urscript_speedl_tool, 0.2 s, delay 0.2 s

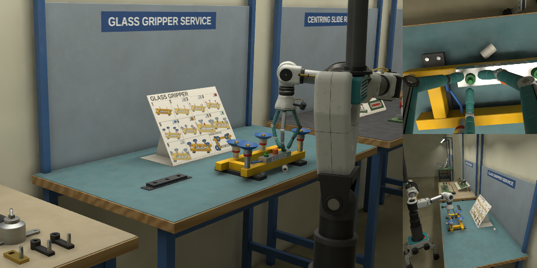R 333 531 2268, 0 100 0, -97 0 -24, 26, tips 0 -18 199, 19 11 201, -16 9 199. Base. Camera 618, 0 21 98, 100 -2 0

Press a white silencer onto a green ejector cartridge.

speedl(in_tool([0.079, -0.024, -0.005, -0.13, -0.08, 0.68]), a=5)
rq_move(211)
set_thumb([0.000, 0.000, 0.000])
set_index([0.000, 0.000, 0.000])
set_middle([0.000, 0.000, 0.000])
set_base([0.000, 0.000, 0.00])
